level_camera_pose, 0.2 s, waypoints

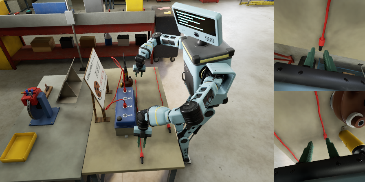R 4 958 1384, -6 97 22, -100 -6 -3, 37. L 15 993 645, -8 90 -42, 100 7 -4, 25. Base. Camera 1083, -1 64 77, 100 1 0
R501739596494597522400494497037 L504748411492590458600507496025 B500500500

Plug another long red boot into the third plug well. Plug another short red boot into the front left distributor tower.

R498744602492594533401496487038
